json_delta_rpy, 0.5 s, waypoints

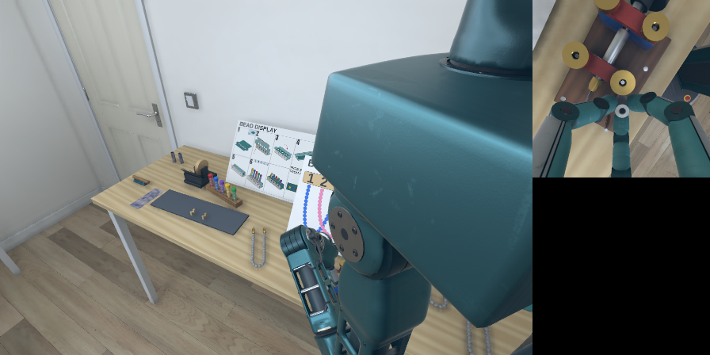R 307 -109 69, -11 -25 -96, -66 74 -12, 12, tips 0 -14 153, 14 8 152, -11 7 152. Base. Camera -87 198 738, 79 -27 -56, -34 -94 -3

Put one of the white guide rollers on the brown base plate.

{"arm": {"position": {"x": 0.1, "y": -0.3, "z": -14.9}, "grip": 0.00, "thumb": {"thumb_x": 0.0, "thumb_y": 6.5, "thumb_z": -2.9}, "index": {"index_x": -7.0, "index_y": -6.0, "index_z": -4.5}, "middle": {"middle_x": 7.1, "middle_y": -4.1, "middle_z": -4.0}}}
